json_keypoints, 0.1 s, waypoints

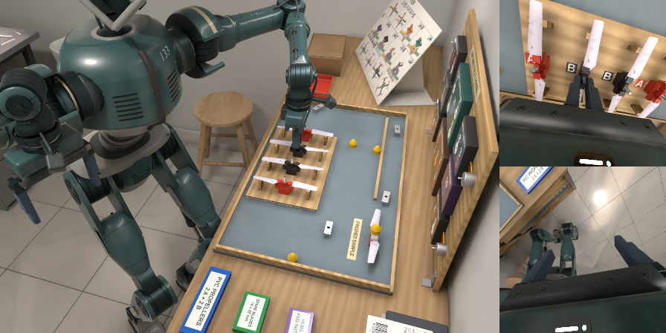R 281 -302 1059, 0 0 -100, 4 -100 0, 110. L 311 325 838, 0 0 -100, 44 -90 0, 11. Base. Camera 910 -468 1589, -54 54 -65, 73 69 -3
{"right": {"points": [280.5, -301.9, 1179.1, 277.9, -237.0, 1059.1, 283.2, -366.9, 1059.1]}, "left": {"points": [310.4, 325.1, 957.9, 317.6, 311.6, 837.9, 304.1, 339.2, 837.9]}, "base": [0.0, 0.0, 0.000]}

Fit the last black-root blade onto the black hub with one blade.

{"right": {"points": [280.8, -302.4, 1179.3, 278.4, -237.3, 1059.4, 283.1, -367.2, 1059.2]}, "left": {"points": [313.7, 325.2, 955.9, 318.1, 316.3, 835.9, 309.3, 334.3, 835.9]}, "base": [-0.3, 0.1, 0.000]}
